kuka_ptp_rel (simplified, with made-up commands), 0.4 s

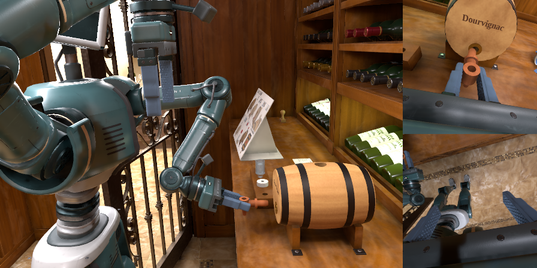R joints 150 56 -102 113 137 -111 62, 286 -239 420, 0 0 -100, 0 -100 0, 110. L joints 96 1 -136 124 -162 103 -37, 427 37 88, 94 0 -35, 0 -100 0, 25. Torso joints 502. Base. Camera 398 -764 502, -9 96 -26, 100 8 -6

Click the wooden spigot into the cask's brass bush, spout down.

R: PTP_REL {A1 -0.01, A2 0.07, A3 -0.01, A4 0.08, A5 -0.03, A6 0.03, A7 0.00}
L: PTP_REL {A1 -0.42, A2 -0.53, A3 -0.45, A4 -4.51, A5 -0.21, A6 -3.66, A7 -0.73}
L: GRIP(0.0)
